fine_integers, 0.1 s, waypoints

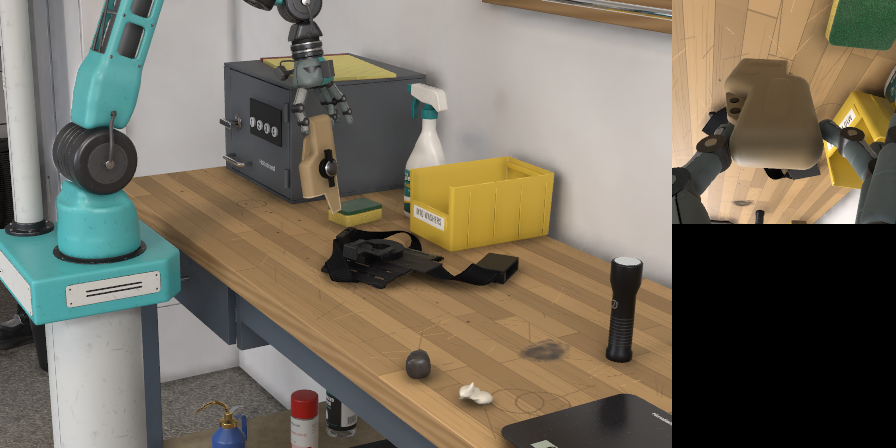R 440 -39 216, 8 -20 -98, 94 34 1, 51, tips 0 -37 122, 19 74 118, 0 28 123, -19 65 122. Camera -537 -1848 667, 47 83 -30, 87 -49 1
44012,-3875,21637,16996,24187,-1709,5057,0,-3732,12160,1935,7439,11790,0,2805,12324,-1934,6511,12157

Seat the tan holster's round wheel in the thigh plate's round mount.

44797,-6387,21876,16138,22977,-2963,3652,0,-2810,12084,1935,7466,11793,0,1521,12089,-1935,6476,12172
